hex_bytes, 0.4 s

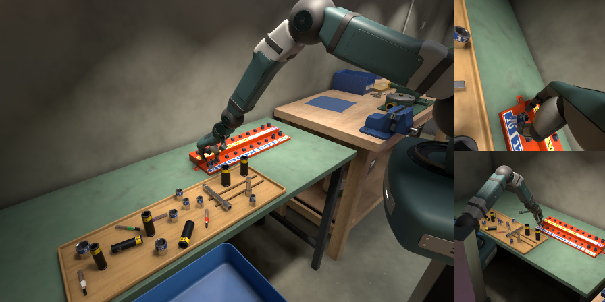R -78 500 819, 9 98 20, -91 1 40, 15, tips 15 26 124, 16 69 126, 6 43 73. Base. Camera 554, -1 49 87, 100 3 0

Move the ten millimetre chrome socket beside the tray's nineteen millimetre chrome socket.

7FB80380180B810812E4D8018348018017A97F48007FF80F800800800
